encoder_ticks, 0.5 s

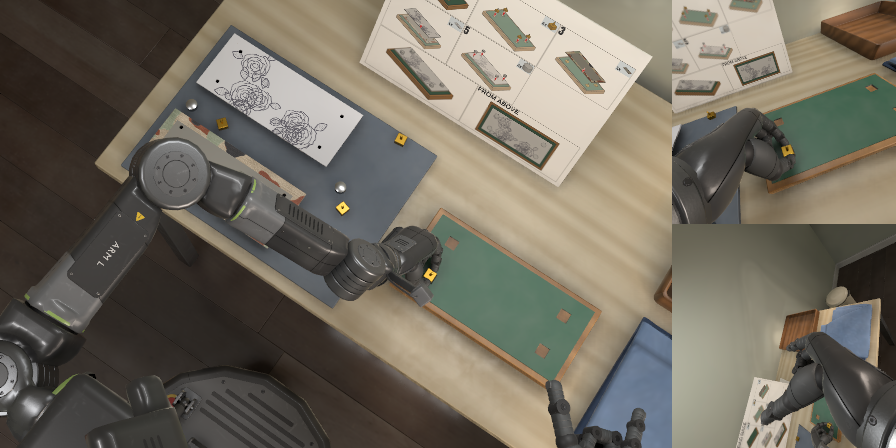R joints 39 101 18 129 -100 80 -25, 384 -373 524, 90 42 -15, 32 -85 -42, 72, tips 15 -12 123, 16 105 124, 6 44 75, -10 40 66, -21 39 60. L joints 97 3 -118 86 -131 46 -60, 516 -135 48, -3 -40 -92, -100 -3 4, 5, tips 16 -33 124, 16 -62 125, 7 -44 64, -10 -42 57, -21 -41 52. Torso joints 270. Base. Camera 165 -166 1498, 22 14 -97, 57 -82 1
2487,3194,2256,3516,914,2959,1768,72,15,-12,123,16,105,124,6,44,75,-10,40,66,-21,39,60,3154,2078,711,3030,561,2576,1361,5,16,-33,124,16,-62,125,7,-44,64,-10,-42,57,-21,-41,52,270,0,0,2048

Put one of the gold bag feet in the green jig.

2486,3195,2257,3516,915,2958,1769,72,15,-12,123,16,106,124,6,43,75,-10,40,66,-21,39,60,3109,2119,724,3066,405,2562,1460,5,16,-33,124,16,-63,125,7,-45,64,-10,-42,57,-21,-41,52,270,0,0,2048
